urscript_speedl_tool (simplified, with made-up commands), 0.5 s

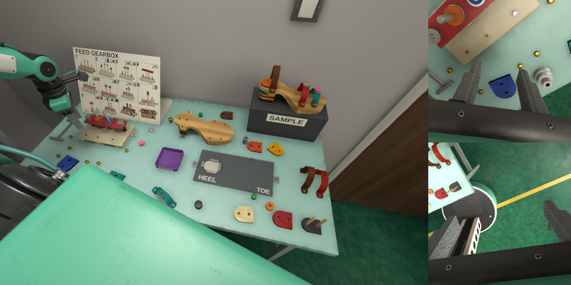R 569 138 130, 0 100 0, 89 0 -46, 110. L -487 502 492, 0 100 1, 49 1 -87, 46. Base. Head 27 52. Camera 660, 0 79 61, 100 0 0

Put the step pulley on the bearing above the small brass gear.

right: speedl(in_tool([0.000, 0.000, 0.000, 0.00, 0.00, 0.00]), a=5)
right: rq_move(0)
left: speedl(in_tool([-0.109, 0.193, 0.075, 0.01, 0.00, -0.16]), a=5)
left: rq_move(148)
set_base([0.000, 0.000, 0.000])
set_head([0.00, 0.00])
